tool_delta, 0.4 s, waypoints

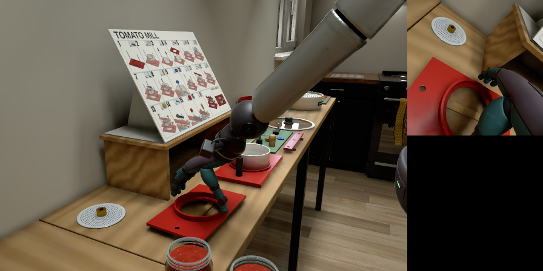R -11 358 670, 0 100 0, -80 0 60, 96, tips 15 -23 118, 21 116 118, 4 117 119, -13 118 115, -28 114 95. Base. Camera 395, 0 29 96, 100 0 0

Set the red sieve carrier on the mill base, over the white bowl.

R500499512500500500500t500500500i500500500m500500500r500500500l500500500 B500500500
